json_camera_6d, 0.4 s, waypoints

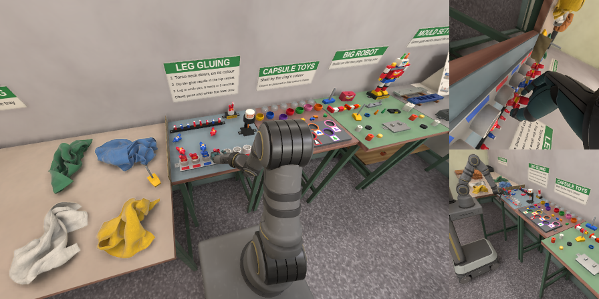R -31 16 777, -19 -39 90, -98 17 -13, 21, tips 12 16 105, 12 63 106, 6 37 62. Base. Head -15 48. Camera 1442, 0 -67 -74
{"arm": {"position": [-0.031, 0.016, 0.777], "rotation": [0.106, 0.904, 0.415, -0.976, 0.173, -0.128], "gripper": 0.021, "thumb": [0.012, 0.016, 0.105], "index": [0.012, 0.063, 0.106], "middle": [0.006, 0.037, 0.062]}, "base": [0.000, 0.000, 0.000], "head": [-0.264, 0.839]}

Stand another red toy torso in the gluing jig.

{"arm": {"position": [-0.030, -0.009, 0.746], "rotation": [0.070, 0.971, 0.228, -0.987, 0.100, -0.124], "gripper": 0.022, "thumb": [0.012, 0.016, 0.105], "index": [0.012, 0.063, 0.106], "middle": [0.006, 0.036, 0.062]}, "base": [0.000, 0.000, 0.000], "head": [-0.254, 0.829]}
